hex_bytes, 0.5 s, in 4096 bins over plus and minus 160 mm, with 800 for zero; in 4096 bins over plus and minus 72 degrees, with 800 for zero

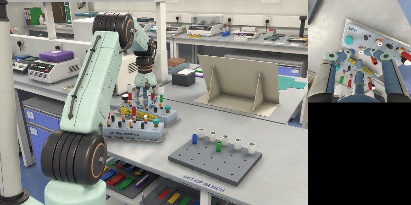R -51 486 1205, -1 100 1, -92 -1 38, 26, tips 0 -21 146, 19 11 147, -18 10 146. Base. Camera 635, -1 37 93, 100 4 0

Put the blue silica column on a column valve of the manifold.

8F124A8FF800800800D11800800800800800800800800800800800800
